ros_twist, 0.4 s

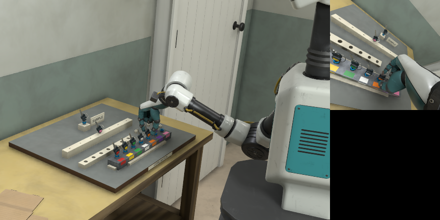R 495 -423 84, 0 0 -100, 92 -39 0, 13, tips 15 27 124, 15 67 126, 7 43 74, -10 40 66, -21 39 59. Base. Camera 79 1024 773, 23 -90 -38, -96 -28 9

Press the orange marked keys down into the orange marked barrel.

twist: {linear: {x: 0.000, y: 0.001, z: -0.009}, angular: {x: 0.00, y: 0.00, z: 0.00}}
gripper: {position: 0.011}
thumb: {thumb_x: 0.000, thumb_y: 0.007, thumb_z: 0.000}
index: {index_x: 0.000, index_y: -0.007, index_z: 0.000}
middle: {middle_x: 0.000, middle_y: 0.000, middle_z: 0.000}
ring: {ring_x: 0.000, ring_y: 0.000, ring_z: 0.000}
little: {little_x: 0.000, little_y: 0.000, little_z: 0.000}
cmd_vel: {linear: {x: 0.000, y: 0.000}, angular: {z: 0.000}}
